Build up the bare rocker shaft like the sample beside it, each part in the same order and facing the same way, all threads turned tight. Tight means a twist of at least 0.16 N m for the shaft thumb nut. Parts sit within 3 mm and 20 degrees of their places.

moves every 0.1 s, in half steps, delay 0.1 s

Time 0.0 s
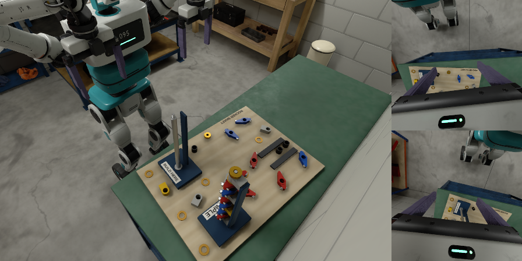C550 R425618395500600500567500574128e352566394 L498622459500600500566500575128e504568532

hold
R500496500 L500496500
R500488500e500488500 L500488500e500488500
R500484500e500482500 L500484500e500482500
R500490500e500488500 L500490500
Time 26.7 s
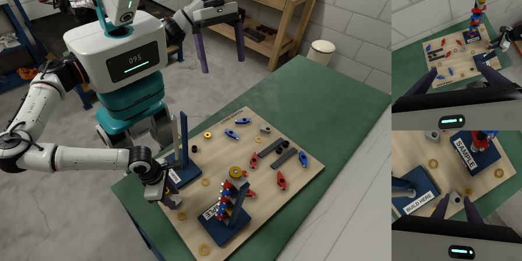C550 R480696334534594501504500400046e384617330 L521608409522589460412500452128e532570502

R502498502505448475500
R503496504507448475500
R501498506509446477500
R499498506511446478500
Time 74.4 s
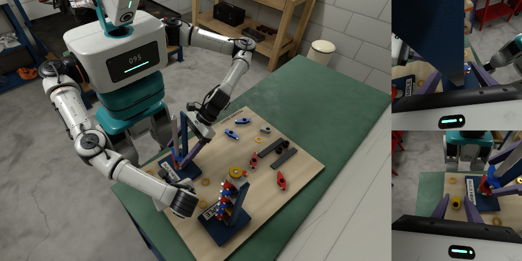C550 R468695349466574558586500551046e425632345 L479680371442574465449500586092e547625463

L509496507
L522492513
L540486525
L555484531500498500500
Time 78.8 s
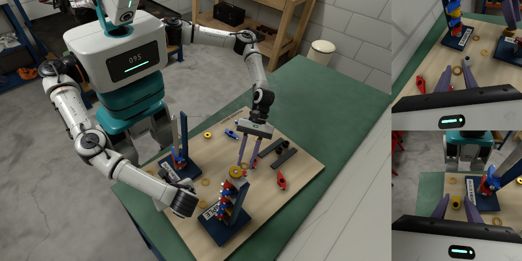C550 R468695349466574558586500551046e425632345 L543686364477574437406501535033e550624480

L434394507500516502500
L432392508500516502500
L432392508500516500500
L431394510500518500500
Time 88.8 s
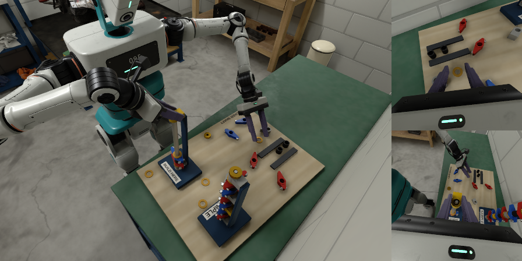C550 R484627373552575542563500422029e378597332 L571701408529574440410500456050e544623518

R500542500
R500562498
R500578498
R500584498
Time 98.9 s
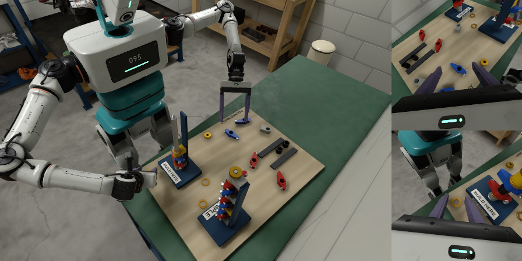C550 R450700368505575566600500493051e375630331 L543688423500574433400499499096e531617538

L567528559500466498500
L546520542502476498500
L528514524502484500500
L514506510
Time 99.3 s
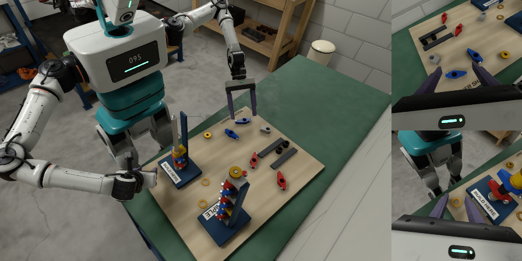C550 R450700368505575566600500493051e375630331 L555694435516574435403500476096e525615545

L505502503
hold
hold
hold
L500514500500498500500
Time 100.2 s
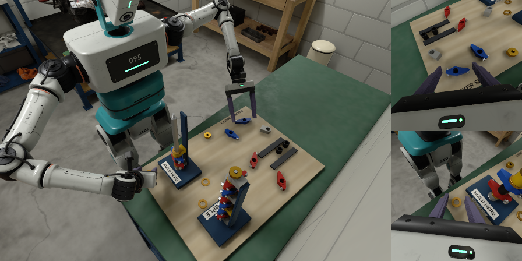C550 R450700367505575566600500493051e375630331 L556700436518574435404500473096e526615543

L500510500500500500460
L500504500500500500460
L500500500502500500460
L500500500502500500460
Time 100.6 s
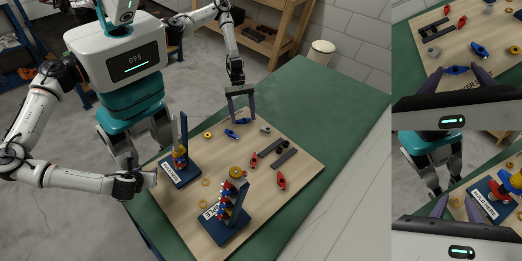C550 R450700367505575566600500493051e375630331 L556702436518574435404500473080e527616543

L500498500500500500490
L500498500498500500490
L500496500500500500490
L500486500
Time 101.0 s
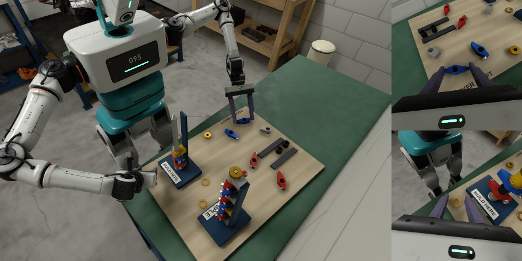C550 R450700368505575566600500493051e375630331 L556702436518574436404500473078e527616543

L500470498e490502514
L497448496500502500500
L491428491498506498500
L468416476500516500500
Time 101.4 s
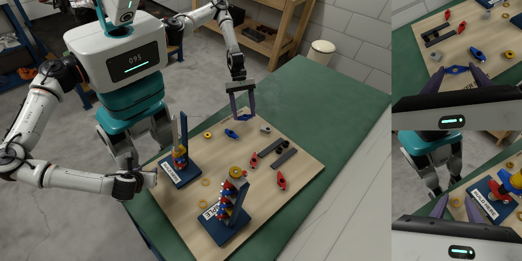C550 R450700368505575566600500493051e375630331 L556694435517575436404500474078e524616545

L452410458500524500500
L442410450500530500500
L440410448498532500500
L436410446498532500500
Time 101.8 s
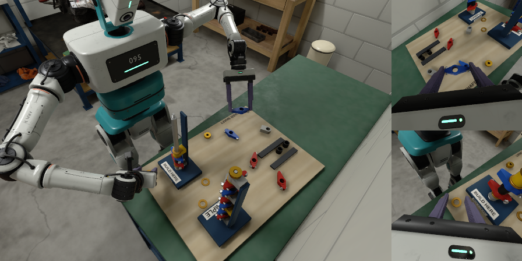C550 R450700367505575566600500493051e375630331 L545674426505575434400500492078e525615545

L436412446500532500500
L436414444500532500500
L435416442498532500500
L433418443498532500500
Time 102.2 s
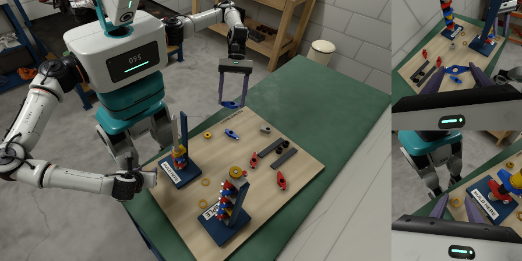C550 R450700367505575566600500493051e375630331 L531655414489575434401500516078e534616535

L431420441500532500500e549480414
L427424440500534500500
L427428438498536500500
L424434436498536502500
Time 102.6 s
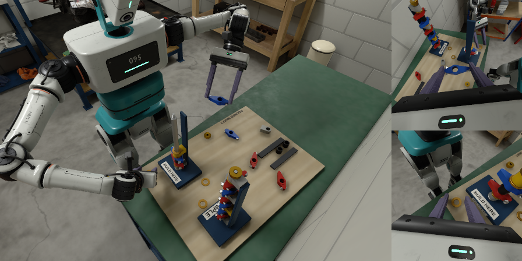C550 R450700367505575566600500493051e375630331 L516638401473575439409500541078e545612515

L420438435498536502500
L418446433498538500500
L418452435498538500500
L427462442500532500500
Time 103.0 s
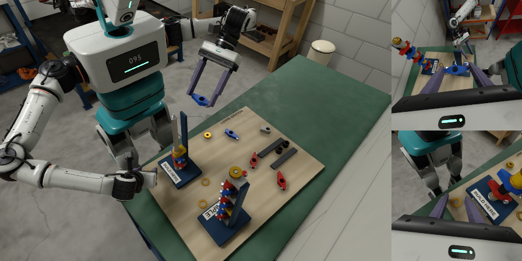C550 R450700367505575566600500493051e375630331 L498625387456575450424500565078e550606490

L438470450498526500500e486476415
L457478466498520500500
L475486481498512500500
L491494491
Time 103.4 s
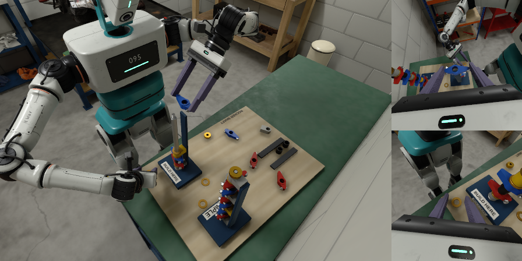C550 R450700367505575566600500493051e375630331 L487619378448575459438500578078e547601470

hold
L500500500
hold
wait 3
L486500490
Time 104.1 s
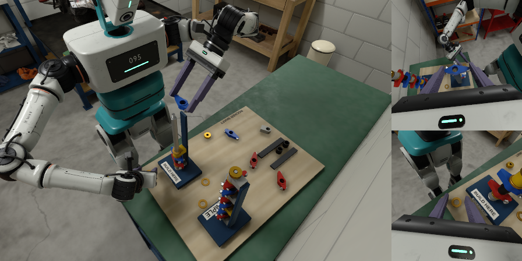C550 R450700368505575566600500493051e375630331 L486619377448574458438500579078e547601468

L473502478
L468504470
L470504472500498500500
L484512484
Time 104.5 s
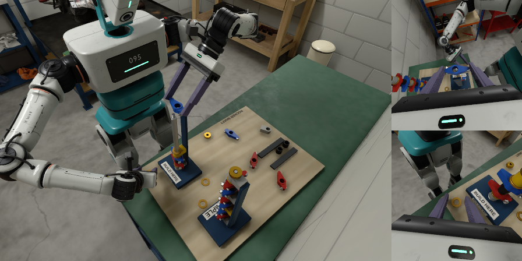C550 R450700367505575566600500493051e375630331 L481620373448574459438500579078e545600463

L495522497
L500524500
L500520500
L500516500
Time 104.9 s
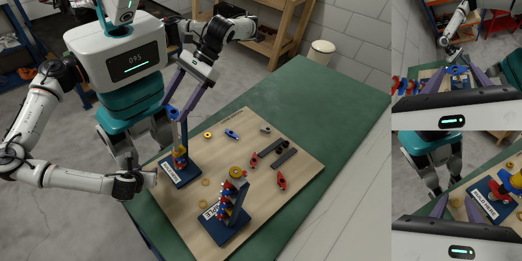C550 R450700368505575566600500493051e375630331 L479624371448574458437500578078e545601462

L500518502
L500530502
L502548500
L502570500
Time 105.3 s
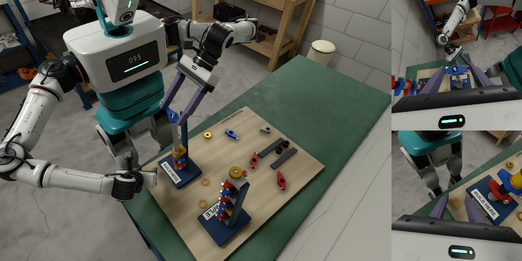C550 R450700368505575566600500493051e375630331 L479628371448574458437500578078e546604463

L502588500e508534511
L502596500
L502596500
L502596500
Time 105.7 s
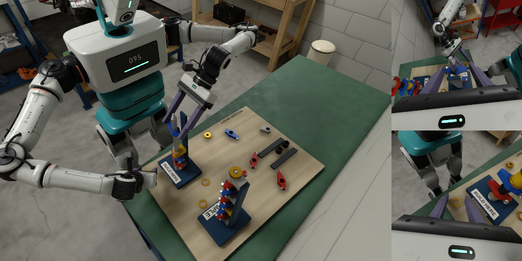C550 R450700368505575566600500493051e375630331 L479646371448574458438500578078e547612465

L502590500
L502570500
L502546500
L502524502
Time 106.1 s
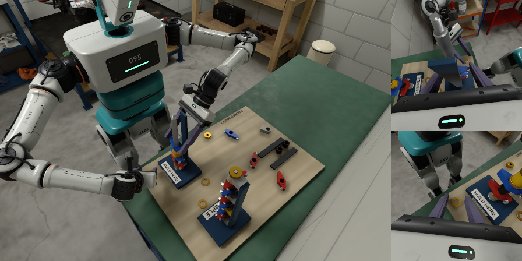C550 R450700367505575566600500493051e375630331 L479665371448574458438500578078e548621466

L502510500500500500514
hold
hold
hold
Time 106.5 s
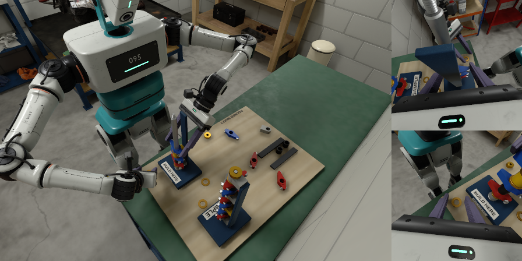C550 R450700368505575566600500493051e375630331 L479669371448574458438500578090e548623466

hold
hold
hold
L509496509
L523492519
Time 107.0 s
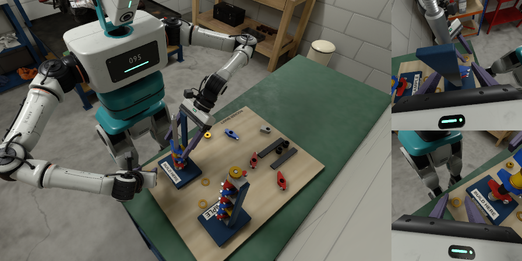C550 R450700367505575566600500493051e375630331 L479668371448574458438500578092e548623466

L539486531
L552484541502498500500
L565488543502494500500
L578496537502486498460e508486570
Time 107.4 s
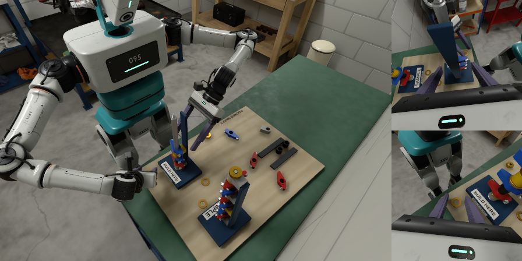C550 R450700367505575566600500493051e375630331 L489665378449575458437500577092e550622475

L595514527505470495460
L610528519507456493460
L618534518509450493460
L622536517511448494480
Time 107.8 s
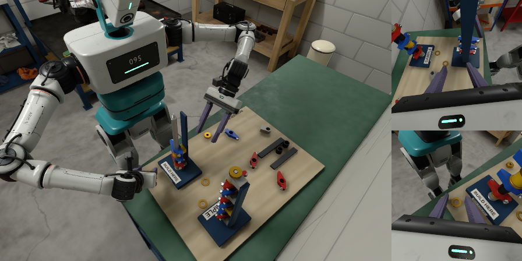C550 R450700367505575566600500493051e375630331 L510669384463578449419500559053e551620490

L624536517511448494500
L624538519511448494500
L622538521512446496500
L622536523512446498500e498494512
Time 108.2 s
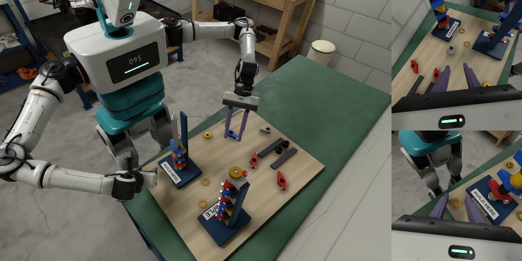C550 R450700367505575566600500493051e375630331 L537677388487583446403500523042e550620499

L620536523512448498500
L620534523512448498500
L618536524512448500500
L618534524510448501500
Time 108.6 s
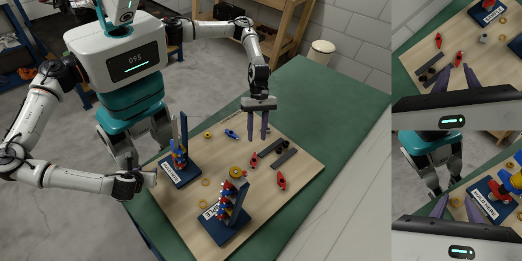C550 R450700368505575566600500493051e375630331 L567686394509588454402499479042e549620499

L617536526510448503500
L613534525510450503500
L596528521508456503500
L577522517506466503500e503500463
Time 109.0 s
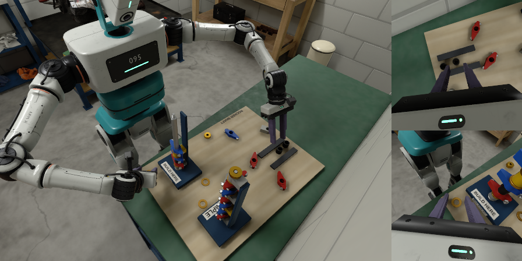C550 R450700368505575566600500493051e375630331 L589692399520592465415499448042e550622494

L554516513504476501500
L531508506502486500500
L512504502502494500500
L504500499
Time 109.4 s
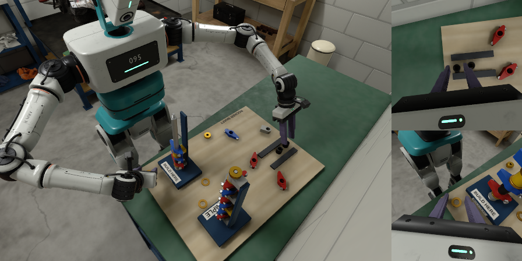C550 R450700367505575566600500493051e375630331 L599695402524593472424500435042e550622488

hold
hold
hold
L498514500500498498500
L498530500
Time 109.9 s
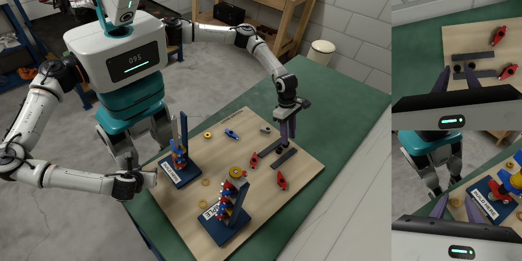C550 R450700367505575566600500493051e375630331 L599696402524593472424500435042e550622488

L498536502
L500530502
L500520500
L500510498498500500460
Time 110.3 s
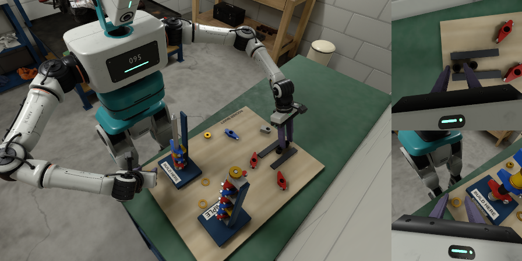C550 R450700368505575566600500493051e375630331 L599702402525593472425501434042e550625487

L500504500500500500460
L500500502500500500460
hold
hold
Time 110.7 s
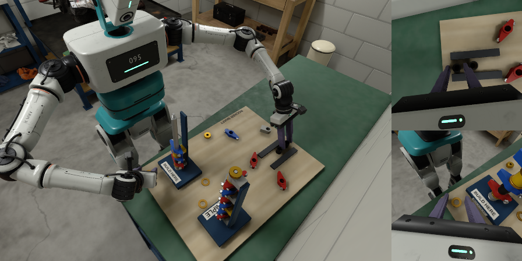C550 R450700367505575566600500493051e375630331 L599703402525593472425500434037e550625487

L500500500500500500474
L500498500
L500486500
L498468498
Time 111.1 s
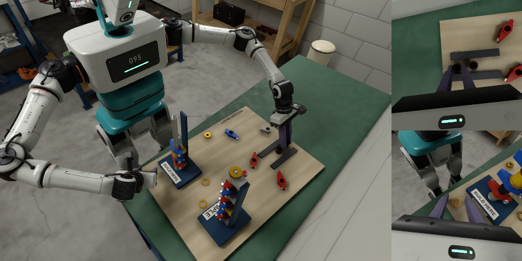C550 R450700367505575566600500493051e375630331 L599703402525593472425500434025e550625487

L488444500
L473426498500498500500
L441424496500496500500
L408430495500494502500
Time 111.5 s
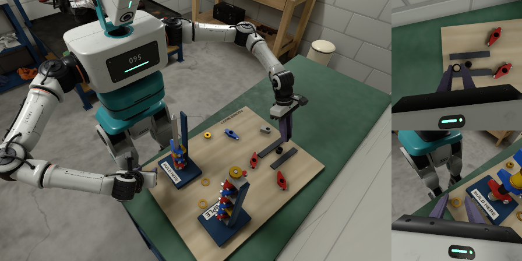C550 R450700368505575566600500493051e375630331 L594690402526592472425500433025e550621490

L394434495500492502500
L392436493502492502500e499468506
L392436493502492502500
L392436493500492502500
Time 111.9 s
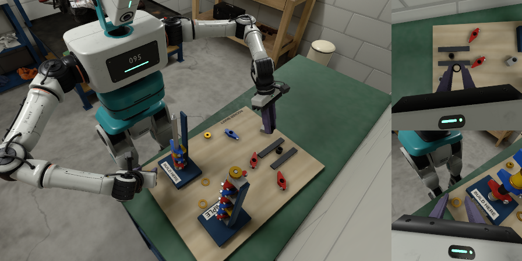C550 R450700368505575566600500493051e375630331 L572675400527592473429500429025e550615494

L392438493500494502500
L392438493500494502500
L390436491502492502500
L390436491502492502500
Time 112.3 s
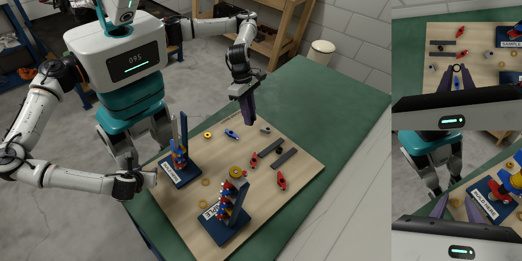C550 R450700368505575566600500493051e375630331 L549661399528592474433500425025e550609489

L391436489500492500500e487448437
L391436489500492500500
L391436487500492502500
L391438485500490502500
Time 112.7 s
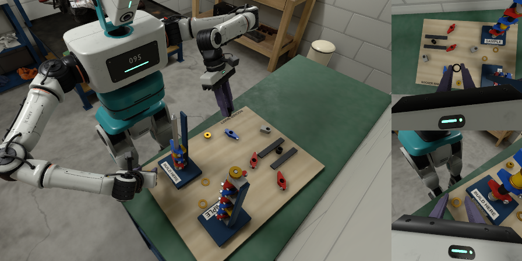C550 R450700368505575566600500493051e375630331 L525647397531592476438500421025e548599476

L391440483502490502500e449420426
L393438483500490502500e433400439
L392438481500490502500e424406446
L394440479500490502500e414414450
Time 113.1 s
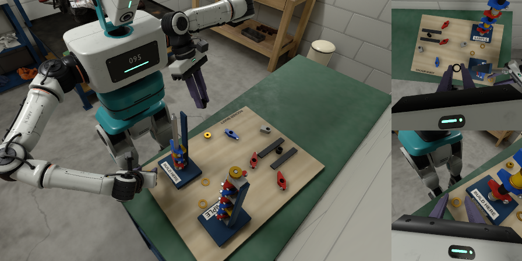C550 R450700367505575566600500493051e375630331 L502633393532592479445500417025e537582460

L396446464500486500500e404426447
L402452451498484500500e398446438
L418466437498484500500
L438480432498484502500
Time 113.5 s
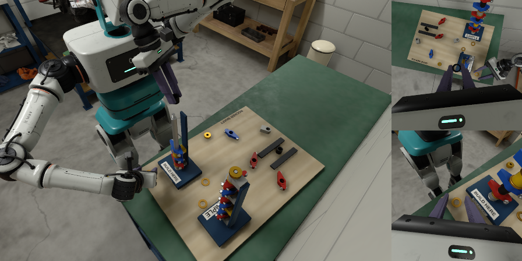C550 R450700368505575566600500493051e375630331 L480622384534592483454501411025e516566447

L462492445500486502500e434492463
L479496463498492500500e452486487
L492498483e476488499
hold
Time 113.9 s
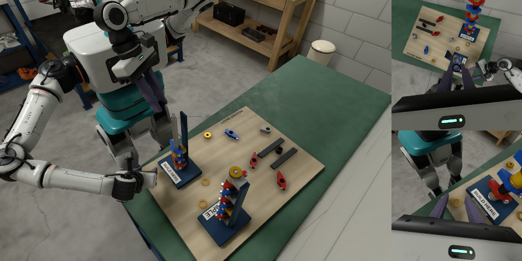C550 R450700367505575566600500493051e375630331 L472620374535593486462500407025e500563438

L502500500500500500500
hold
hold
hold
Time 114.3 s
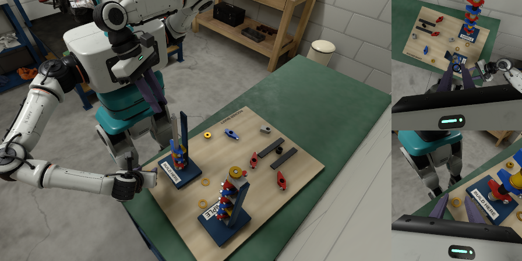C550 R450700367505575566600500493051e375630331 L472620374535593486463500407025e499563438

hold
L519500493
L537500487
L544500484
L540504486
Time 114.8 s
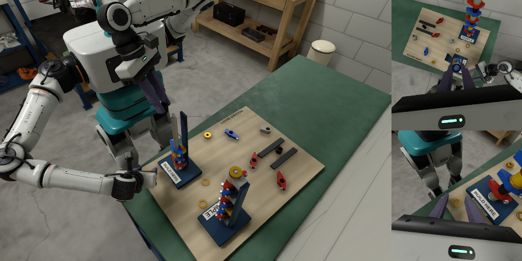C550 R450700367505575566600500493051e375630331 L476620373535593486462500407025e501563438

L523514493
L508522497
L500522500
L498520500
